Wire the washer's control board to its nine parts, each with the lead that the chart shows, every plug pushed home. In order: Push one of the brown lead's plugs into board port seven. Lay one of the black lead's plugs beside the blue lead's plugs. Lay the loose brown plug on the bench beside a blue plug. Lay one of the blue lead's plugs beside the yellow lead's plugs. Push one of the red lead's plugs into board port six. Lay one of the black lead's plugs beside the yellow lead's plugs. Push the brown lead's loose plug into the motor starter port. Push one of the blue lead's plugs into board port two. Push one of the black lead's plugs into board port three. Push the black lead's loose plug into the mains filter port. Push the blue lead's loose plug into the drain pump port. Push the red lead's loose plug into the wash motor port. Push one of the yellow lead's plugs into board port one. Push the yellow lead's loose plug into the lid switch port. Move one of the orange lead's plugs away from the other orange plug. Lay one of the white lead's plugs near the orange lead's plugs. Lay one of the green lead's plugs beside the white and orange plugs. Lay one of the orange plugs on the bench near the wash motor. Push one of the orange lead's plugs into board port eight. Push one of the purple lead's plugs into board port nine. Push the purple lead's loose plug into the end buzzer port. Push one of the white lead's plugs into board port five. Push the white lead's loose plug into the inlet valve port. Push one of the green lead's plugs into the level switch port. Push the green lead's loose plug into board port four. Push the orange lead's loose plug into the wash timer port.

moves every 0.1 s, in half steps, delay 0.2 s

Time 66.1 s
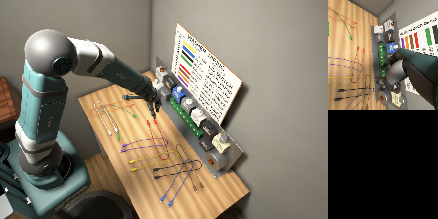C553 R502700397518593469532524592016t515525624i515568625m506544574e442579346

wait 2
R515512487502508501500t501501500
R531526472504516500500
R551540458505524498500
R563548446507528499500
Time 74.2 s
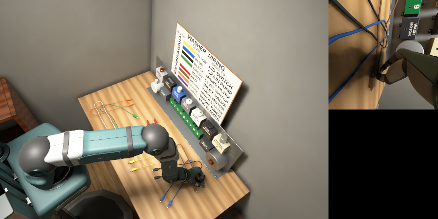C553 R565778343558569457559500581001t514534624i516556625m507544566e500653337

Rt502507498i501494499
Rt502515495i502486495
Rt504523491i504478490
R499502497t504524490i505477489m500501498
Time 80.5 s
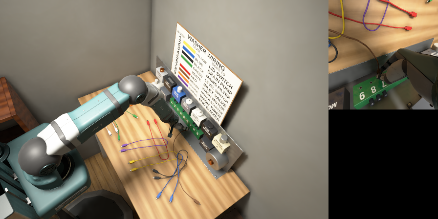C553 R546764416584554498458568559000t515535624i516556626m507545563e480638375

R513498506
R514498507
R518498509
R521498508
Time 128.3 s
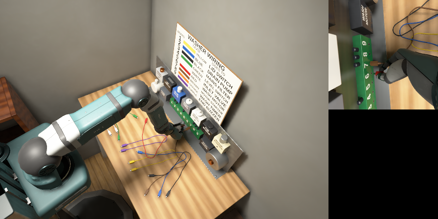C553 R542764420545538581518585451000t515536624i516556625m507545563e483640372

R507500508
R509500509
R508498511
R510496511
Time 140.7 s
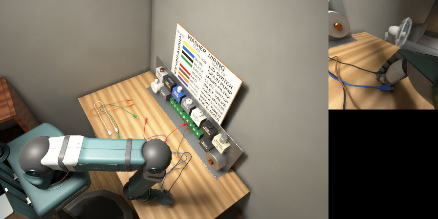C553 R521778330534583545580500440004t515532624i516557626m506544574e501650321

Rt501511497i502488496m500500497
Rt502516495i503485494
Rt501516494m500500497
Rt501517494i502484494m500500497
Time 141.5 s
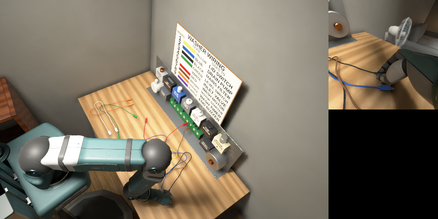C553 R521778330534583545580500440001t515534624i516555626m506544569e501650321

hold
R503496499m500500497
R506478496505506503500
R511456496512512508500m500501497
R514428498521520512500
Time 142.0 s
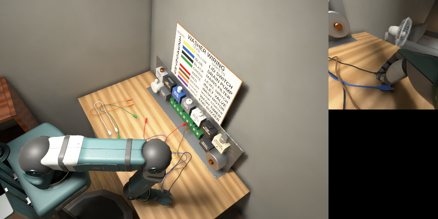C553 R522777330534583545579501439001t515534624i516555626m506544565e501648321

R517408501524524516500
R514396507527526517500
R510392511526526519500
R506392516526528519500
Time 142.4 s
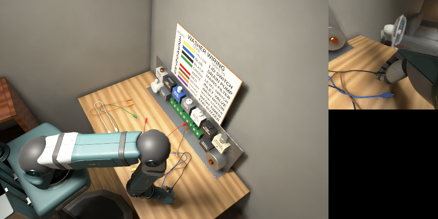C553 R524763329534579551571515431002t515534624i516555626m506545563e498633321

R500396524527530522500
R475418544531532528500
R450440565531534532500
R436456576529532533500
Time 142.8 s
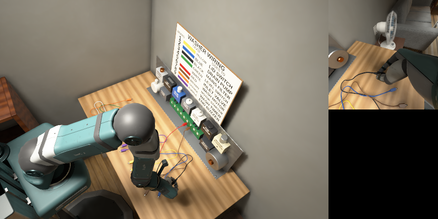C553 R525741333535573559552538423002t515534624i516555626m506545563e485606323

R431466580523532535500
R432498579519532535500
R435534573514530535500
R443564566510528531500
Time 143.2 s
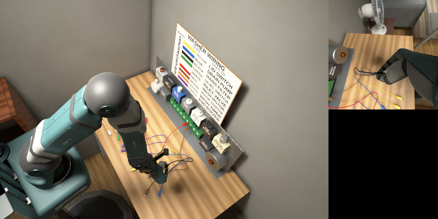C553 R512730349533568566517564425002t515534624i516555626m506545563e469591334

R450582560504526529500
R452590555501524527500
R451588552497524525500
R449586551496524522500
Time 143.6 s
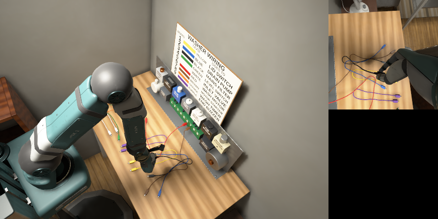C553 R501742360532570563490569428002t515534624i516555626m506545563e474598344

R446586550492522521500
R440580543491516518500
R434572537491510515500
R435556531490504511500
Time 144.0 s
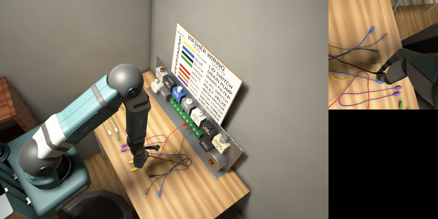C553 R491760370530577556466563430002t515534624i516555626m506545563e478614361

R442542526492500507500t504516495
R453528520494498504500
R464518516496496503500
R481508509
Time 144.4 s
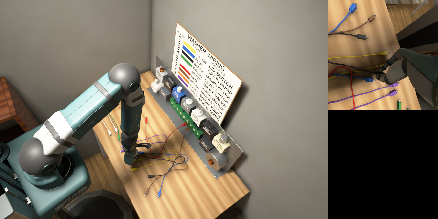C553 R477773377526583549458555428002t515534624i516555626m506545563e474625376

Rt501512496i502488495
R501500498499500502500t500504499i501496499
Rt500499500i500501500
Rt500497500i500503500
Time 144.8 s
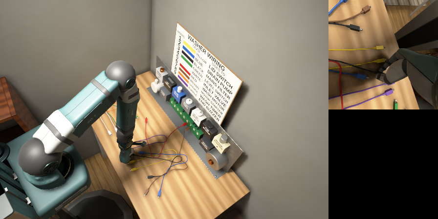C553 R472776379524584548459554426002t517534624i516555626m506545563e471628380

Rt500495500i499505500
Rt500493500i499510499m500499505
Rt499496500i499508499m500499504
Rt499501500i499504500m500499507
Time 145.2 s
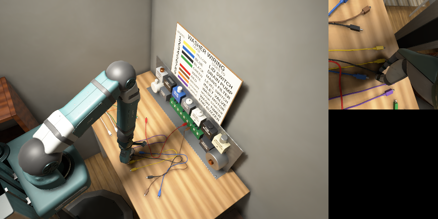C553 R472776379524585548458553426007t516530624i516558626m506545563e471628380

Ri500501500m500500504
Rm500501504
Rm500500502
Rm500500502
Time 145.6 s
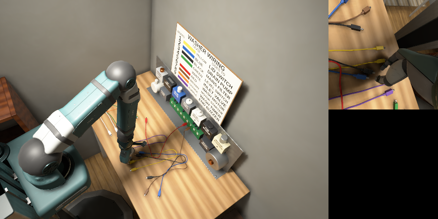C553 R472776379524585548458553426011t515528624i515565625m506544570e471628380

Rm500500502
R501496498t500497500i499503501m500500502
R500478500i499504501m500500502
R500456500
R501432498501498498500i500500499
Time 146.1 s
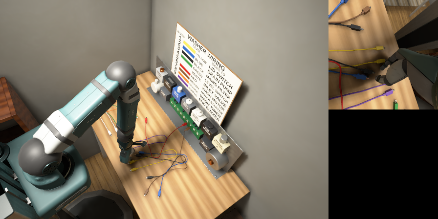C553 R472775379524585548458553426013t515527624i515567626m506544573e471626380

R505418489504494497500
R518428462514480489500
R534450437523464475500
R549470424521454464500
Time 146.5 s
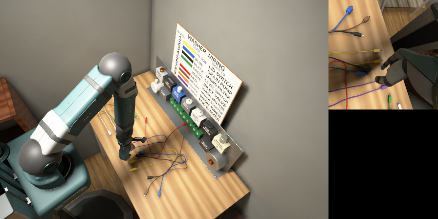C553 R473763378524584549460554426015t515526624i515567625m506544574e468615375

R560480424514450456500
R570484427504452453500
R573484428494454451500
R571484425486458449500
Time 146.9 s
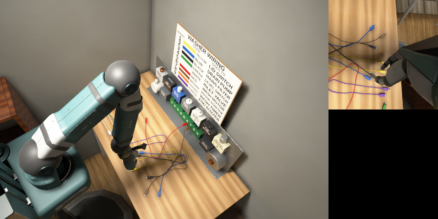C553 R483754364523569568503569428015t515526624i515567625m506544574e481611354

R563484423478460448500
R554484422470462451500
R545484424464464454500
R538484425459468456500
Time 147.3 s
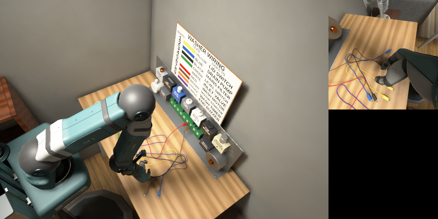C553 R497750349526569568548552429015t515526624i515567625m506544574e490616337

R527490429457470460500
R508504442462478469500
R492514461474486479500
R491512482487494490500
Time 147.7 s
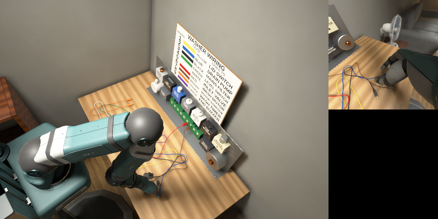C553 R504748334533578553574514434015t515526624i515567625m506544574e494623323

R496504494
hold
hold
R493516501497496501500
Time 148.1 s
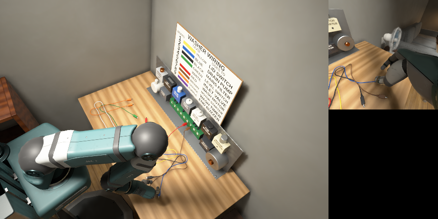C553 R503749330536580548577503436015t515526624i515567625m506544574e496628321

R483536503492492503500
R476556504489488506500
R471568504486486507500
R471570504486484507500
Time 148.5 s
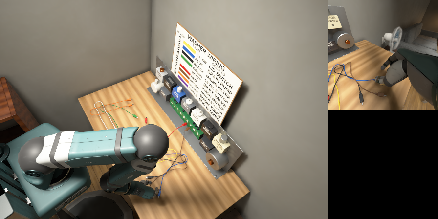C553 R501753330534582546579502438015t515526624i515567625m506544574e498632322

R474566503489486506500
R484560501491492505500
R491552500496496503500
R498540499
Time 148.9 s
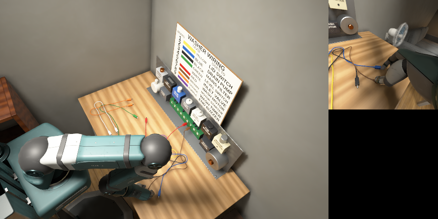C553 R495767331526587541584500446015t515526624i515567625m506544574e501647323

R500528500
R500514500
hold
hold
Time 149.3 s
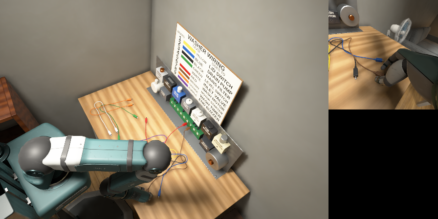C553 R494776331524588540585500448015t515526624i515567625m506544574e501656323

Rt500505500i500497500
hold
Rt500505500i500497500
Rt500504500i500496500
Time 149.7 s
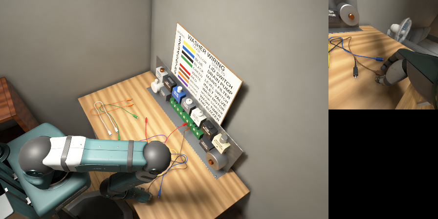C553 R494777331524588540585500448012t515528624i515566625m506544574e501657323

Rt500504500
Rt500504500i501496500
Rt500504500i501496500
Rt499504500i500496500
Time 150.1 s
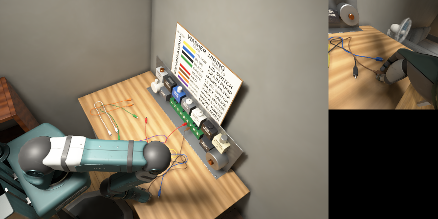C553 R494777331524588540585500448005t515533624i515562625m506544574e501657323

Rt500502500i499500500
Rt500505498i500496498
Rt501511496i502490496m500500497
Rt502515495i503485495
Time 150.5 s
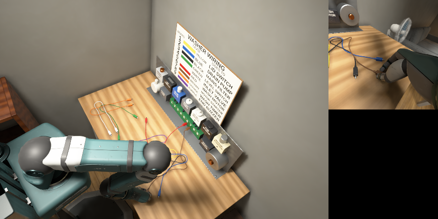C553 R494777331524588540585500448001t515536625i516560625m506544574e501656323

Rm500500497
Rt501514495m500500497
Rm500500497
Rt501511496i501489496m500500497
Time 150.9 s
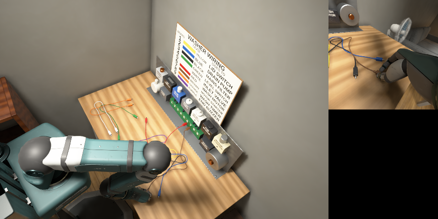C553 R494777331524588540585500448000t516538624i517558625m506544570e501656323

Rt501506498i500493498m500500497
Rt501505498i500495498m500500497
Rm500500497
Rt500505499i500495499
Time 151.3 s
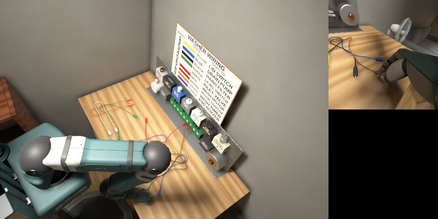C553 R494777331524588540585500448000t516537624i516559625m507544566e501656323

R500500500495494502500t500504499i500497499
R502500501489488506500t500503499m500500501
R504500502485482508500i500497499m500500502
R505498503480478510500m500500502
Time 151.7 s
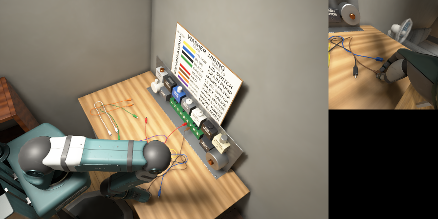C553 R494777331521590538587500451000t516536624i516559625m507544565e501655323

R505498503478474509500m500500502
R505500503478472509500
R505500503479472508500
R505500503480472506500
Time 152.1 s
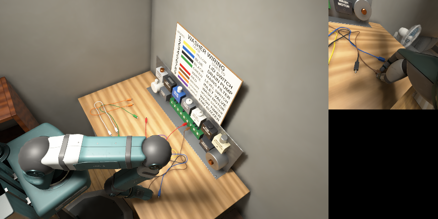C553 R495777331509596526595500468001t516536624i516560625m507544567e501648324

R505500503480472504500
R505500504479470503500
R505500504479470503500
R503500504479470501500
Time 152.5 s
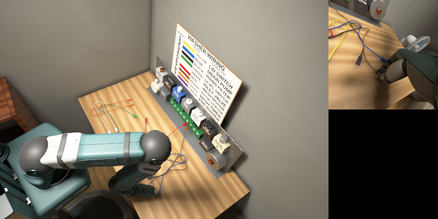C553 R495777331502599512599500488001t516536624i516560625m507544567e500644326

R502500505480470500500
R502502505480470500500
R502502505481470498500
R502500505480470495500
